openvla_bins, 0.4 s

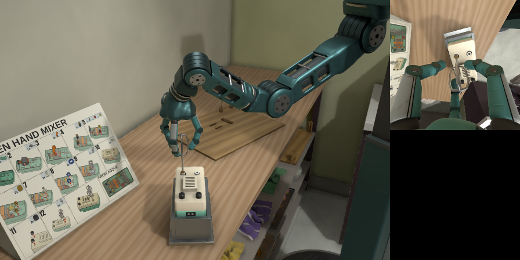R -42 47 1002, 3 91 41, 74 26 -62, 44, tips 0 -30 153, 27 15 153, -26 15 152. Base. Camera 702, -1 -89 -45

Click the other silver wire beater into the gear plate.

125 76 113 128 130 129 77 128 128 128 128 128 128 128 128 128 128 128 128
